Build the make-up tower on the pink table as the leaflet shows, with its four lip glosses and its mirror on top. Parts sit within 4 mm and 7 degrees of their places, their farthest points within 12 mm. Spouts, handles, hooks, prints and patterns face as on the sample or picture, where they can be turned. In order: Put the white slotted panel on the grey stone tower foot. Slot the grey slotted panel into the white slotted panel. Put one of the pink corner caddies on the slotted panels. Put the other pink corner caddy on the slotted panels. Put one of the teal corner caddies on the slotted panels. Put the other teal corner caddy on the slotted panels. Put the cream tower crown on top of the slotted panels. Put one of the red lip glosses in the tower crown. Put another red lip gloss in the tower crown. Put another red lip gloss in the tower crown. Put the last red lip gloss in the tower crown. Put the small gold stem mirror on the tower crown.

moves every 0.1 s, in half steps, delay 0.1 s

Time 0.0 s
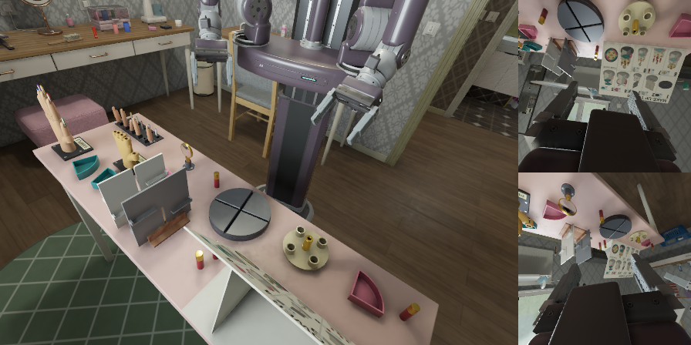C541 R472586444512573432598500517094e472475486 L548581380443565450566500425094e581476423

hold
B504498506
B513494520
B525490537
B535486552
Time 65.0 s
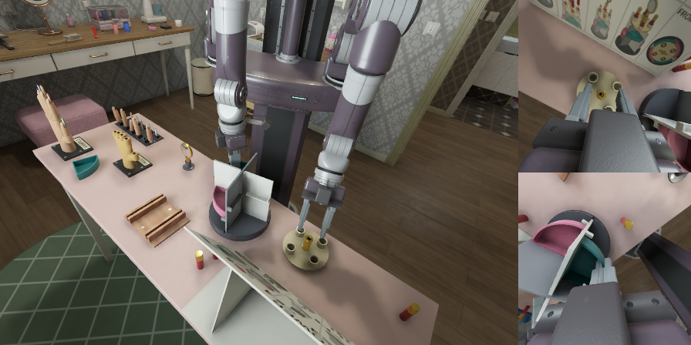C541 R492626395507600502469500595003e486501409 L542635346482585451406500534046e554517377

hold
hold
R498500501501500502517
R498498501
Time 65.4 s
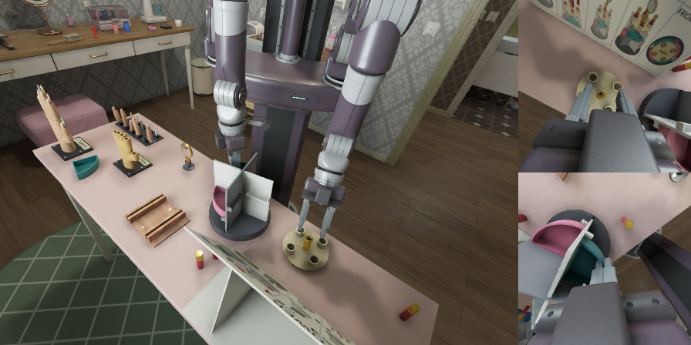C541 R492627395507600503469500595003e486502409 L542635346482585451406500534046e554517377

hold
hold
hold
hold
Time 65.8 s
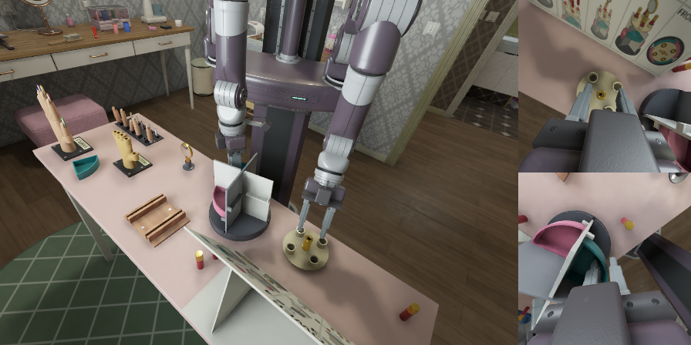C541 R492627395506600503469499595020e486501408 L542635346482585451406500534046e554517377

R501476504 L511484503500496500500
R497452503498498501500 L525470501502492499500
R485434505498490501500 L538454501502488499500
R467426508498482501500 L546442500502486499500
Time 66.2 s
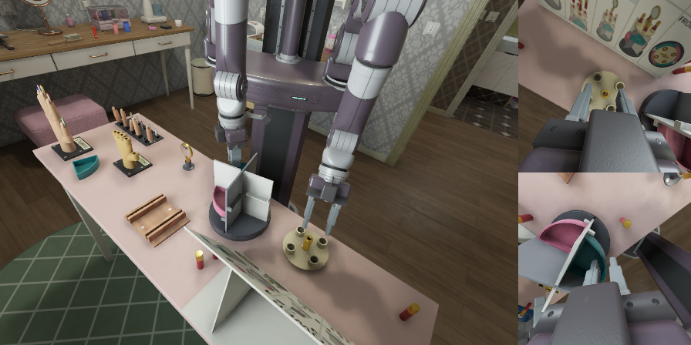C541 R491620395506600502467500595020e486497410 L546631346484586451405499531046e556513378

R440436514496476501500 L552434499500484500500
R414456518496474501510 L554434500502484499500
R400478520498474501500 L548442500501486497500
R393492520499474503500e437498526 L539450498501488497500e514474517
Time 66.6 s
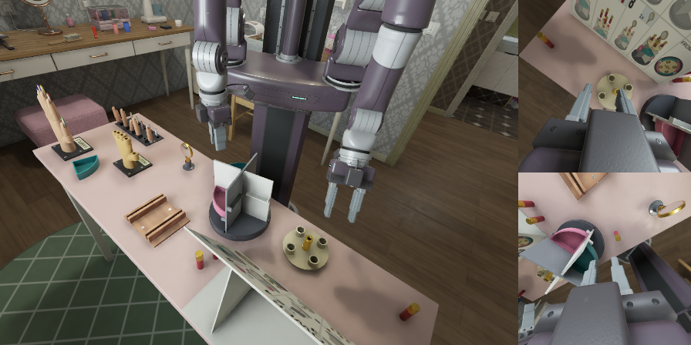C541 R478608398507600500452503587030e477486420 L557617346489586450402499520046e564501384

R393502520499476504500 L531462499502490499500
R394508522497476505500 L525472501500492500500
R394510522497474505500 L515480502
R393510525499474504500 L509488501
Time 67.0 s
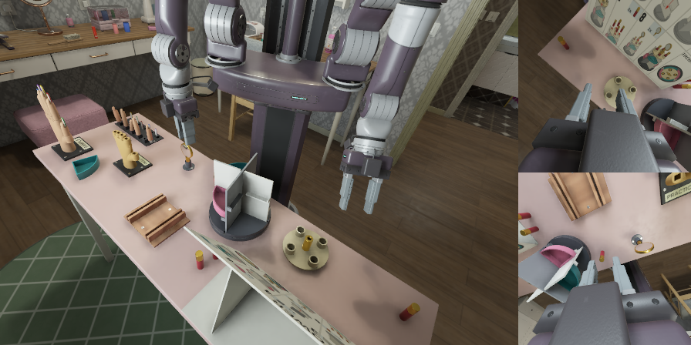C541 R456609401506600499436504577030e463486424 L563610345493586450401499513046e568493388

R392508523499476504500
R392510523499476504500
R391510521499476504500 L501498502
R394508522499476504500 L501498502
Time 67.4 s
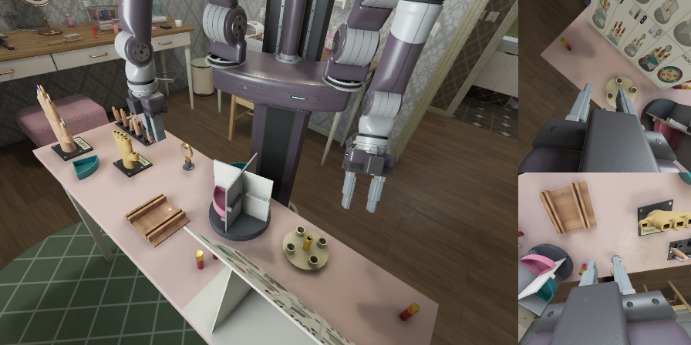C541 R433611405505600499423505564030e450489427 L564609345493586450401500513046e569492389

R394508522499474504500
R394508522500474506500
R394510522502476506500
R394510522501476504500
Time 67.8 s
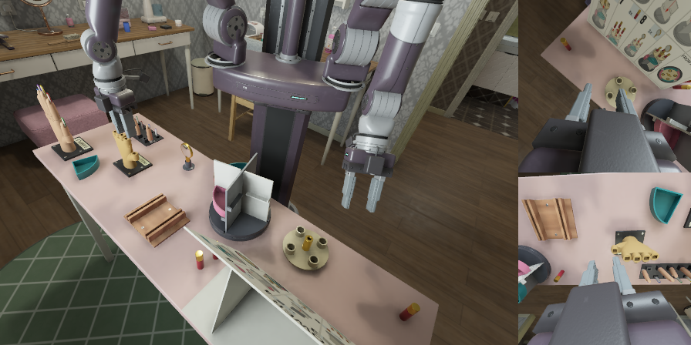C541 R411613409504600499413504549030e437494431 L564609345493586450401500513046e569492389

R394514522501476504500
R396522524501474504500
R404536521501474504500
R409550518499474504500
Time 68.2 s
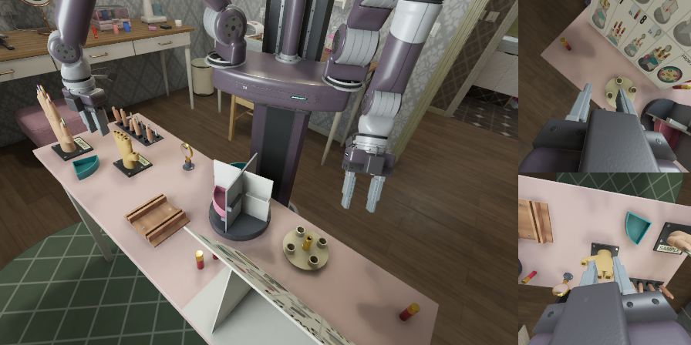C541 R389617413503600500405503532030e425502434 L564609345493586450401500513046e569492389

R421564516501474504500e468540504 Le499502511
R435574514501474504500
R461580510501484502500
R487574504499494502500
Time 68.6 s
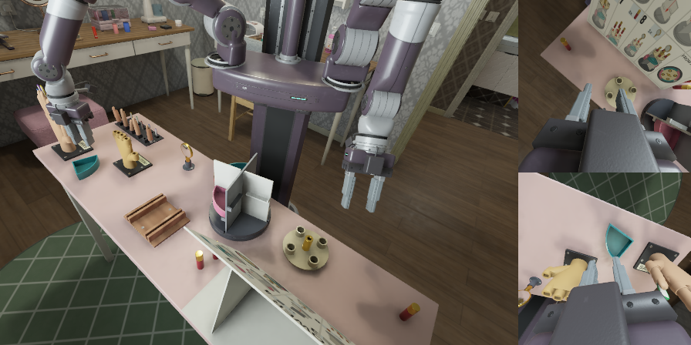C541 R373632416502600500401502514030e413518434 L564609345493586450401500513046e569492390

R501558502499498502500
R503542501
R503526501
R501514502
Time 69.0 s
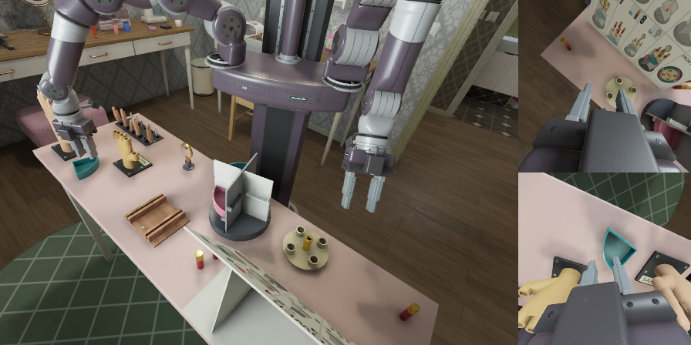C541 R373644416502600500401501513030e409529433 L564609345493586450401500513046e569492390

hold
hold
hold
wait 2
R504498501
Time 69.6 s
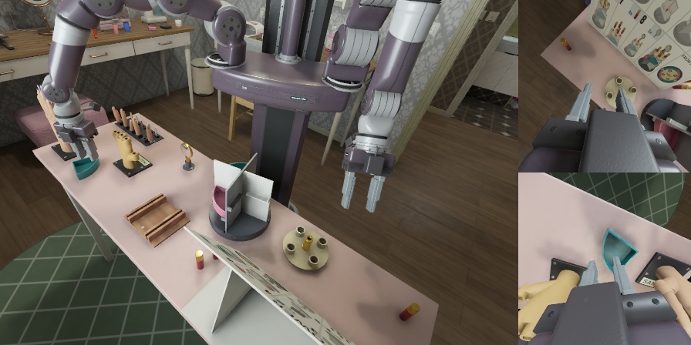C541 R373645416501600500401501513030e409531433 L564609345493586450401500513046e569492390

R504496501 L504500501
hold
hold
L502498501
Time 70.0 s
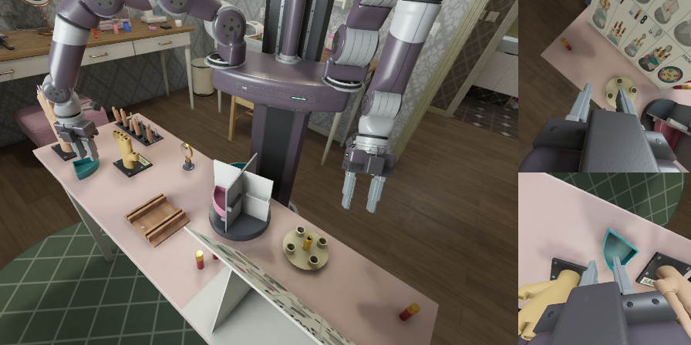C541 R373645416501600500401501513030e409530433 L564609345493586450401500513046e569492390

hold
R502506501
R502520499
R502532499
R502538501
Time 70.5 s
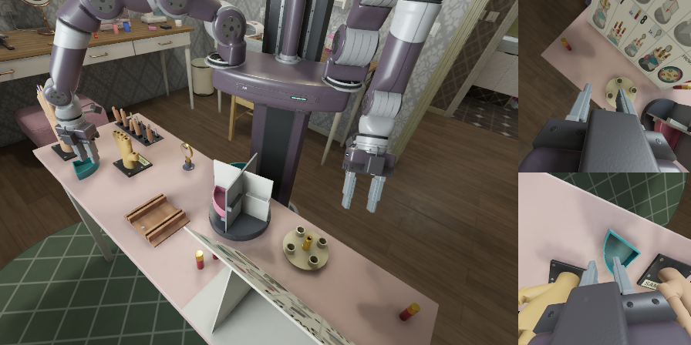C541 R373648416501600500401501513030e409532433 L564609345493586450401500513046e569492390

R502536501
R502530501
R502522501
R503514501
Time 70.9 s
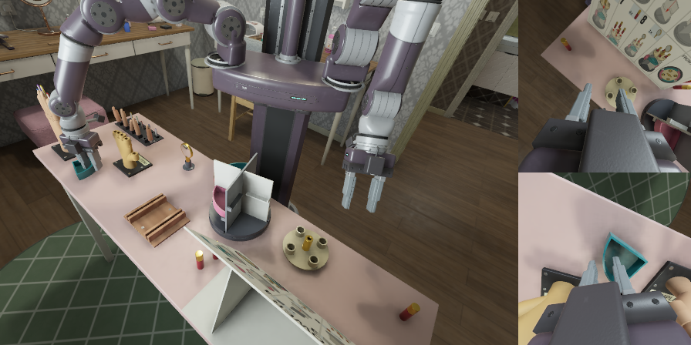C541 R373656416501600500401501513030e408539432 L564609345493586450401500513046e569492390

R501506502
hold
hold
R502496499500500500470
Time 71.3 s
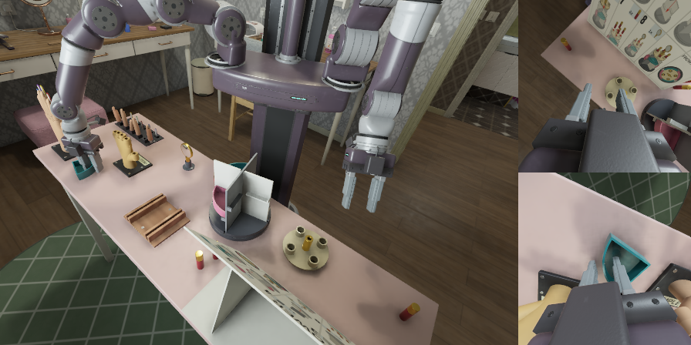C541 R373657416501600500401501513030e408542432 L564609345493586450401500513046e569492390

hold
R502498501
hold
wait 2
R502476501e509486503 Le499500498
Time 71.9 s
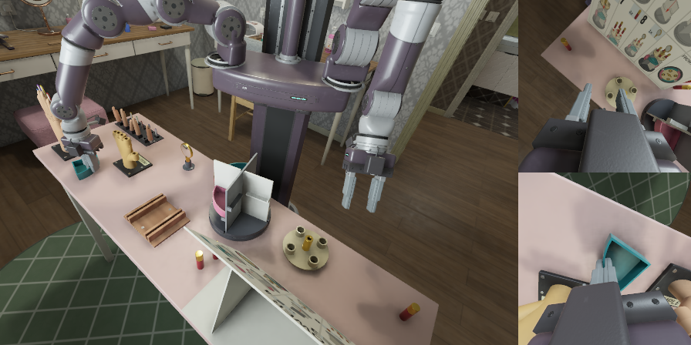C541 R373657416501600500401501513003e408542432 L564609345493586450401500513046e569492390

R502450501
R502422501
R503406501
R500394500
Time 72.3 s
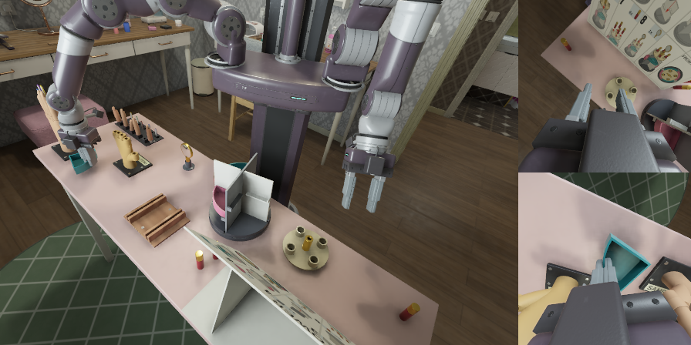C541 R373648416501600500401501513003e410534433 L564609345493586450401500513046e569492390

R502390501
R502388501
R502388501502502499500
R510394497502506499500
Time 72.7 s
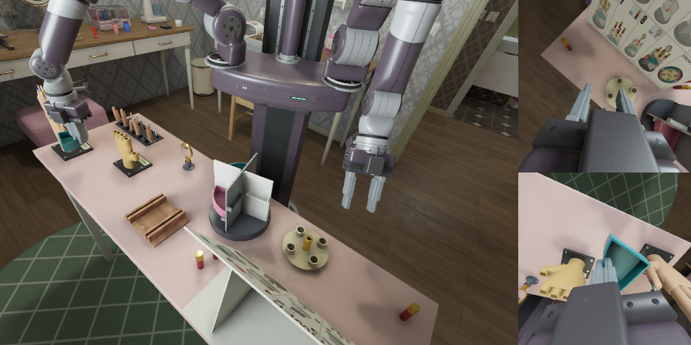C541 R373626416501600500401501513003e415516436 L564609345493586450401500513046e569492390

R524404490500510500500
R553434475499516498500
R582466460499520498500
R599484453499520498500
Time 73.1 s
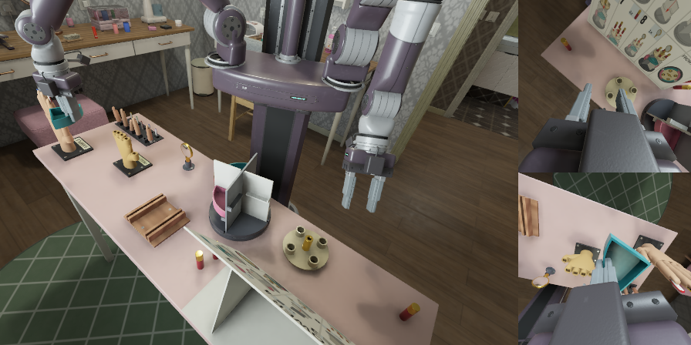C541 R378607413501600500402500521003e423502436 L564609345493586450401500513046e569492390

R602488452499520498500
R602490452499520498500
R600492452499520498500
R600492452499520498500
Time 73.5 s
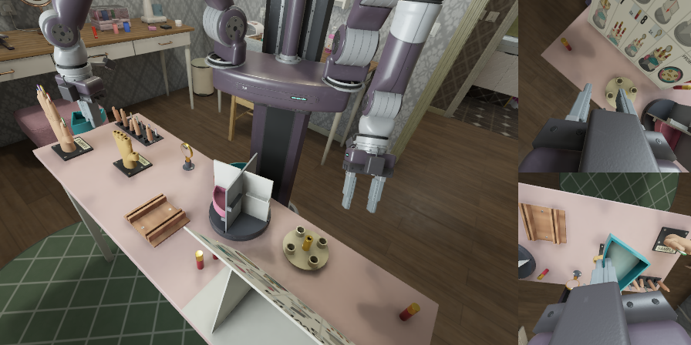C541 R399605403500600501406500535003e435494431 L564609345493586450401500513046e569492390

R600490452499520498500
R600492452499520498500
R600492452499520498500
R600492450497520499500
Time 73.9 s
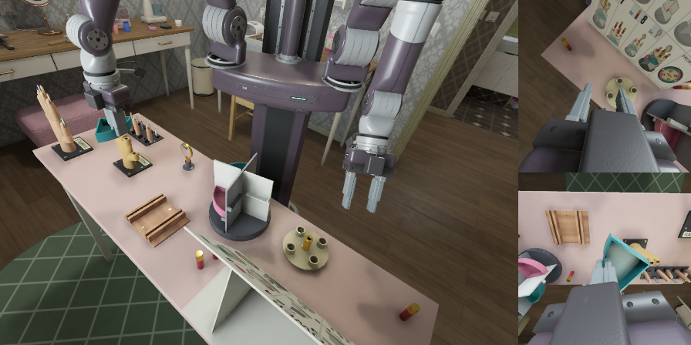C541 R420603393500600501413500549003e447491426 L564609345493586450401500513046e569492390

R600490452497520499500
R600490452499520498500
R600492452499520496500
R600492450499520496500
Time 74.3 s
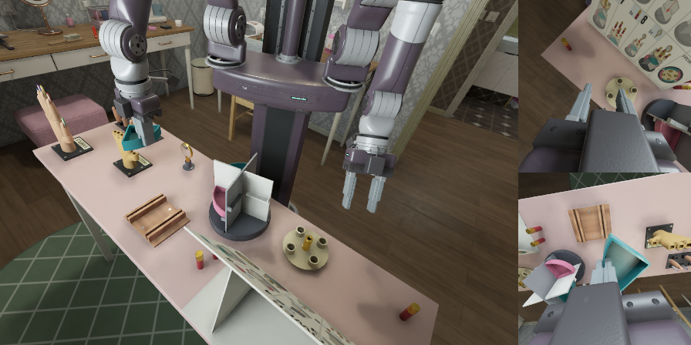C541 R440601383500600501421499561003e458489421 L564609345493586450401500513046e569492390

R600492452499520498500
R600492452499520498500
R600492452499520498500
R598494451499520498500
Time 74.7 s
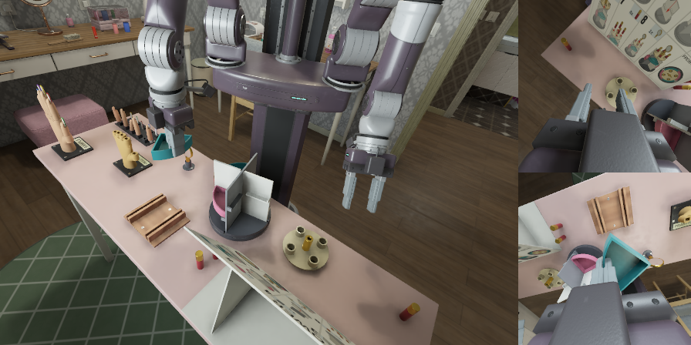C541 R461600373500600501431499572003e469489416 L564609345493586450401500513046e569492390

R599496453497520499500
R600498452497520497500
R600498452499520496500
R600504450499520498500
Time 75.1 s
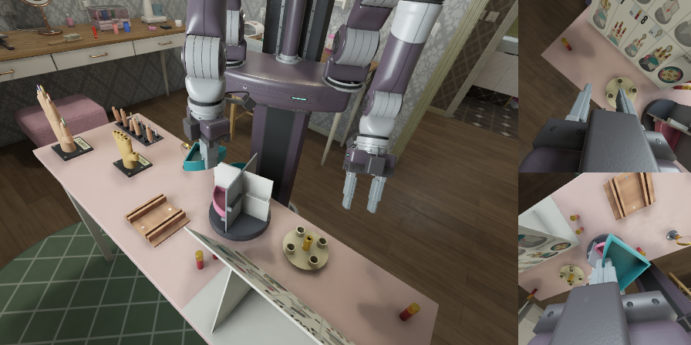C541 R482600363500600501442499582003e480493411 L564609345493586450401500513046e569492390

R597516454499520498500
R582542462499522498500
R565566472499524498500
R540576488497520499500
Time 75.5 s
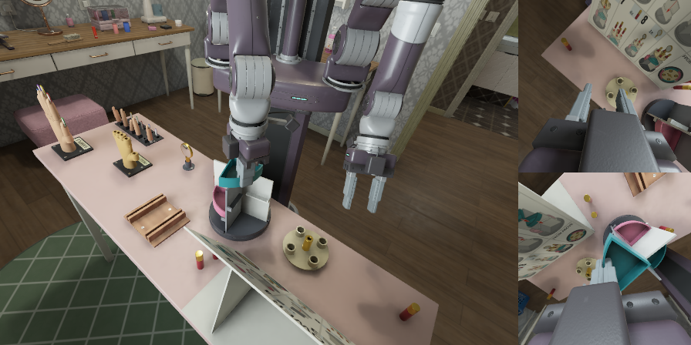C541 R501604353501600502456498590003e490501404 L564609345493586450401500513046e569492390

R520572502497514499500
R503550518
R494530527
R491514524
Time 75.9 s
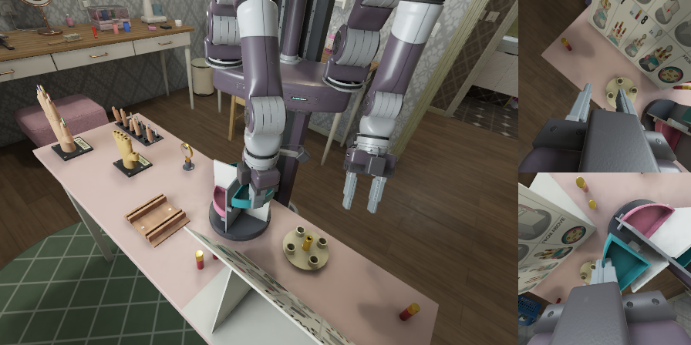C541 R507618352501600502466499594003e494511399 L564609345493586450401500513046e569492390

R494506514
hold
R499500502
hold
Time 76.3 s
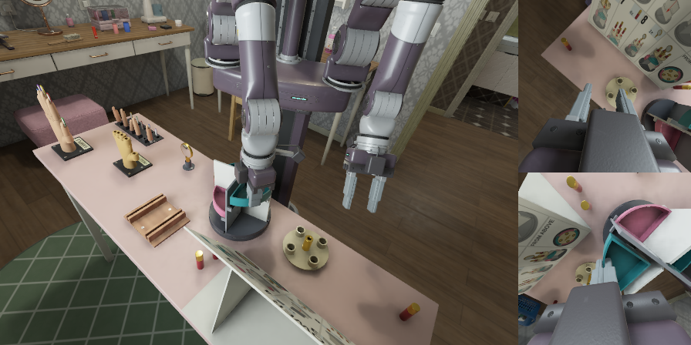C541 R506621356501600501465499594003e494510400 L564609345493586450401500513046e569492390

hold
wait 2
R497498503
R495498504
hold
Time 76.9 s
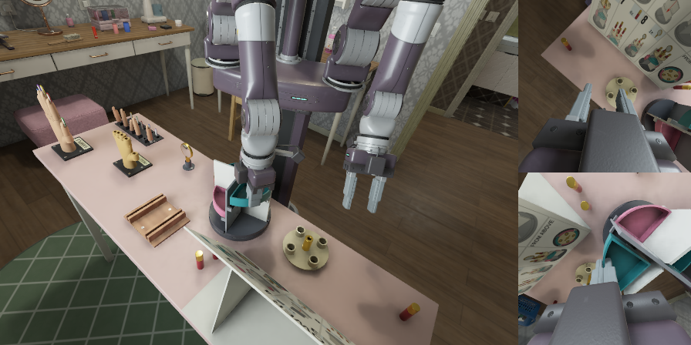C541 R505621356501600501465499594003e494510400 L564609345493586450401500513046e569492390

hold
hold
R499504509499502498500
R496508514
R494512514
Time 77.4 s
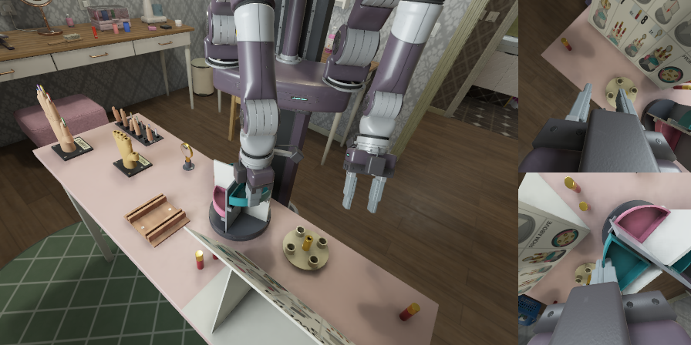C541 R505622357502600501466500594003e494510400 L564609345493586450401500513046e569492390

R495512510
R496512507
R499510504
R501510502
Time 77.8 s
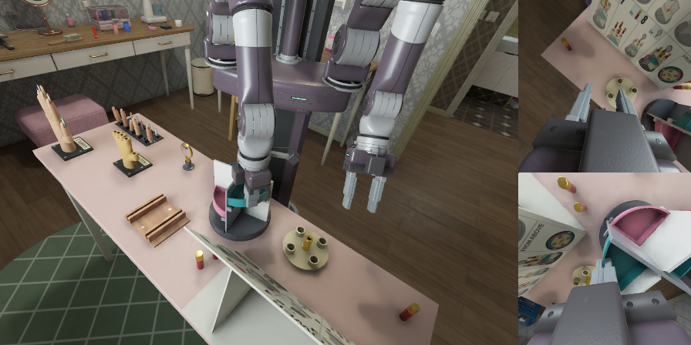C541 R504624358502600501466500594003e493511399 L564609345493586450401500513046e569492390

R500510500
R498510501
R499508502
hold
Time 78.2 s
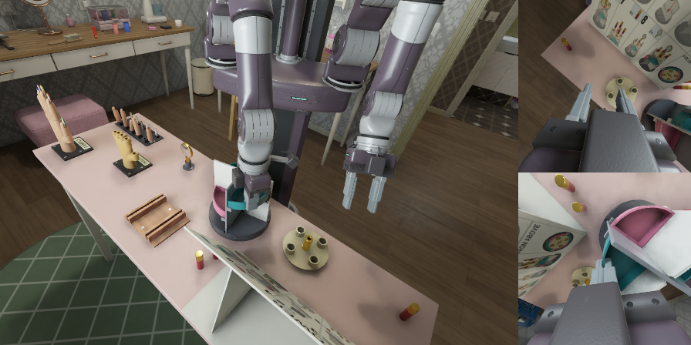C541 R504627358502600501466500594003e494513398 L564609345493586450401500513046e569492390

hold
R499500502500500500517
hold
hold
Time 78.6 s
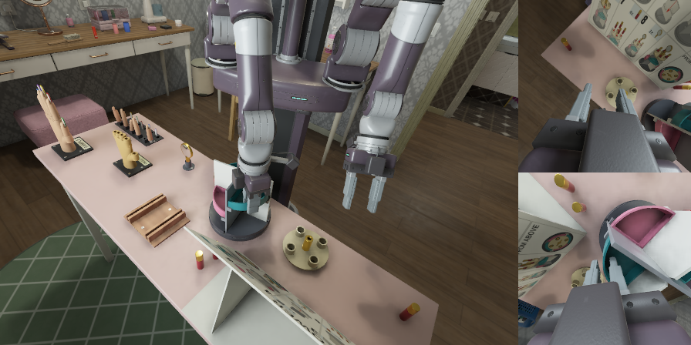C541 R504627358501600501466500594020e494514398 L564609345493586450401500513046e569492390

hold
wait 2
R499476502 L486512502500506500500
R501456502499496498500 L471526503502514499500
R500452500496486495500 L458540505502522499500
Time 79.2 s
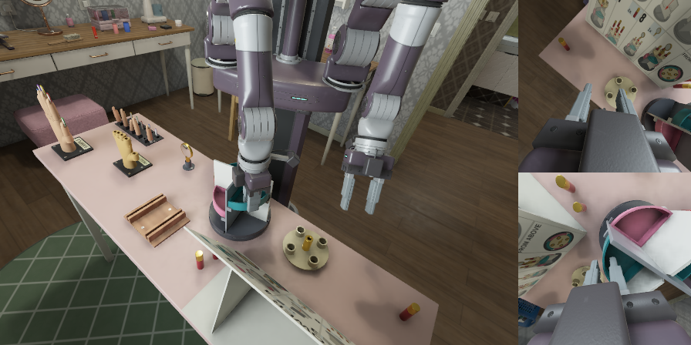C541 R505623358502600501465500594020e493510400 L562612345491587451402500518046e568495388

R499462498494474494500 L449550503500528500500
R500470492492468494500 L440556504498532501500
R501478483492464494500 L441560506498534501500
R501486475492464494500 L447554506498530501500
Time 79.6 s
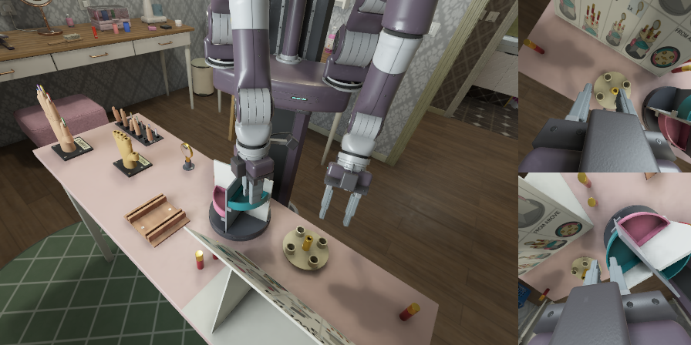C541 R505617357506600497449506586020e492506402 L552623346482587454407500536046e564503382

R499492471490464495511 L456546505500526500500
R497494470488466495500 L470536503501516502500
R494494468488466495500 L482530503501508502500
R491494471488466495500 L493520504498504501500
